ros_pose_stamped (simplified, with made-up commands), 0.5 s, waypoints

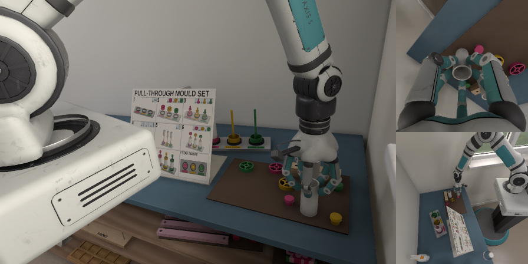R 503 -191 88, 0 0 -100, 98 22 0, 37, tips 0 -26 147, 25 -8 147, 16 22 147, -15 22 147, -25 -8 147. Base. Camera -2 -375 495, 61 67 -42, 68 -72 -13
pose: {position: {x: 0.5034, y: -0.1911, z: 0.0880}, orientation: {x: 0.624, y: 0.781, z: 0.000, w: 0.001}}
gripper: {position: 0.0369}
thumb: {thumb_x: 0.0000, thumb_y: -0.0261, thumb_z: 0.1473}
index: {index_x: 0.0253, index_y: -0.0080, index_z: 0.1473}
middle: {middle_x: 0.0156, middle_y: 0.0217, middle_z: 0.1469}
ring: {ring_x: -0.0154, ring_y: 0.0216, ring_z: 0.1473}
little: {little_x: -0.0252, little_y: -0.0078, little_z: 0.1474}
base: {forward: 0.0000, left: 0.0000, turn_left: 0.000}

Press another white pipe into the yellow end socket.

pose: {position: {x: 0.5035, y: -0.1906, z: 0.1016}, orientation: {x: 0.624, y: 0.781, z: 0.000, w: 0.000}}
gripper: {position: 0.0188}
thumb: {thumb_x: 0.0000, thumb_y: -0.0138, thumb_z: 0.1402}
index: {index_x: 0.0079, index_y: -0.0028, index_z: 0.1373}
middle: {middle_x: 0.0055, middle_y: 0.0072, middle_z: 0.1385}
ring: {ring_x: -0.0042, ring_y: 0.0064, ring_z: 0.1373}
little: {little_x: -0.0088, little_y: -0.0027, little_z: 0.1374}
